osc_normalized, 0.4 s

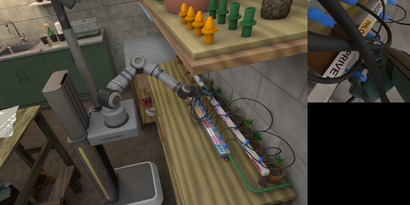R 666 29 117, 86 -31 -40, 34 94 0, 2, tips 13 29 90, 16 48 92, 6 38 52. Base. Camera 238 -866 814, 5 80 -60, 98 -16 -13

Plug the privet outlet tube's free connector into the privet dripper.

[0.003, -0.002, -0.009, 0.017, 0.010, -0.006, 1.00, 0.002, 0.008, -0.006, 0.004, -0.008, -0.008, 0.000, 0.000, 0.000, 0.000, 0.000, 0.000]
